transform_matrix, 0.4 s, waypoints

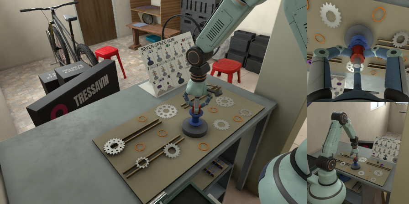R 431 4 951, -1 -4 -100, 36 93 -4, 29, tips 0 -23 131, 18 12 130, -20 10 131. Base. Camera -4 570 1490, 65 -50 -58, -63 -77 -4
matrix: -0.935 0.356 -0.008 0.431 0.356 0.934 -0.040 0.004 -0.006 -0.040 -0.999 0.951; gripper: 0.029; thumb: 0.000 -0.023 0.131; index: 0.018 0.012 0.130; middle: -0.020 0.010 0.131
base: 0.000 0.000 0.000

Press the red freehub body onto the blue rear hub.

matrix: -0.934 0.358 -0.012 0.431 0.358 0.933 -0.040 0.004 -0.003 -0.042 -0.999 0.949; gripper: 0.038; thumb: 0.000 -0.028 0.131; index: 0.022 0.014 0.130; middle: -0.023 0.012 0.131
